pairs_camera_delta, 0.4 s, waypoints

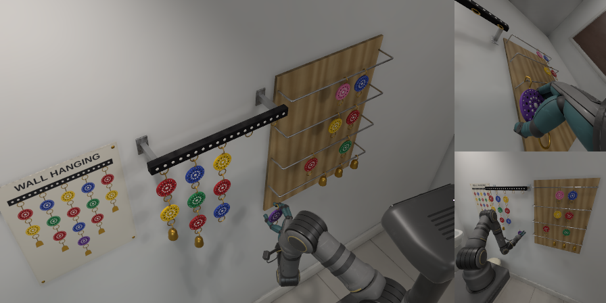R 148 196 1520, -55 -58 61, 64 -75 -14, 37, tips 13 12 104, 18 62 105, 3 61 105. Base. Camera 2167, 1 -72 -69

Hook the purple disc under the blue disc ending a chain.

position x=-152 y=+72 z=-44 rotation rx=+0.1 ry=+0.0 rz=-0.1 grip=-15 thumb thumb_x=+1 thumb_y=+4 thumb_z=-1 index index_x=-1 index_y=-3 index_z=-1 middle middle_x=+0 middle_y=+0 middle_z=+0 | base forward=+0 left=+0 turn_left=+0.0
